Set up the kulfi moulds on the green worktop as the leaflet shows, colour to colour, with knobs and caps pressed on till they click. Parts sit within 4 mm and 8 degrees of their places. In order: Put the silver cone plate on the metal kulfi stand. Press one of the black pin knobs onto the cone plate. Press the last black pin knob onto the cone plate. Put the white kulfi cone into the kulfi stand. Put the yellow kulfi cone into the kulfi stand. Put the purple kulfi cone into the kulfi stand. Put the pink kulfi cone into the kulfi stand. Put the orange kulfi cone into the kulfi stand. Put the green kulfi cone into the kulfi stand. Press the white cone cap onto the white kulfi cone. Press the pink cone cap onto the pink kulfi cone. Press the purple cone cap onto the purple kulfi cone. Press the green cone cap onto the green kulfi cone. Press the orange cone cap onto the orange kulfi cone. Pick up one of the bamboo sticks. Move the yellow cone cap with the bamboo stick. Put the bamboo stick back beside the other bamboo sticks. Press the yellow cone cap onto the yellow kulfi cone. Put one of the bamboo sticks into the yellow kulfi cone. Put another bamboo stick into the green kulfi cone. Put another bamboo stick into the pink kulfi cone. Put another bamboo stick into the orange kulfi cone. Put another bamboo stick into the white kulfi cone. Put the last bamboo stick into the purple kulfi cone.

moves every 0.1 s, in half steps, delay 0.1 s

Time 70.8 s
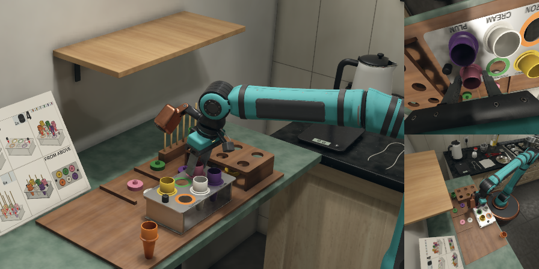C526 R511728655479597515440499420047

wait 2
R506478497
R507458495
R509444495
R507444493
R505450489
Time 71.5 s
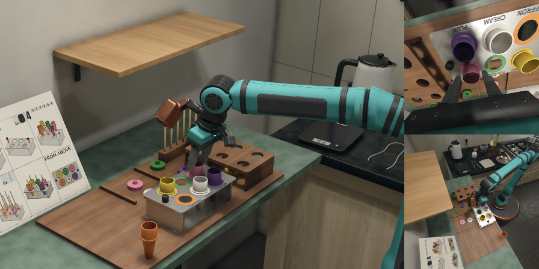C526 R511722654479597515440499420047

R502456480
R493458457498500496500
R479462428495500495504
R463472394493500489500
R448482369490500487500
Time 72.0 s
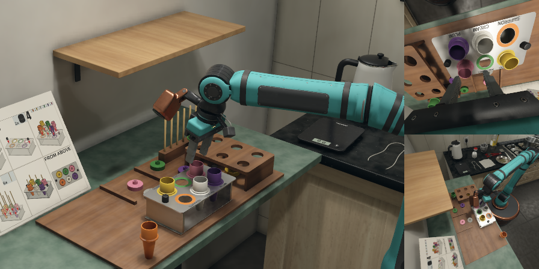C526 R509714645481597514440500420051

R442494354488500485500
R437502346488500485504
R439508342486500486500
R439514342486500486500
R441518342486500486500
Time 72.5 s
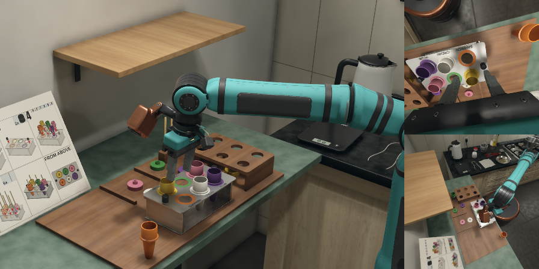C526 R498714618490599508440500420055

R443524344488500485503
R444528352491500489500
R449532361493500491500
R458530386493500495500
R469526413
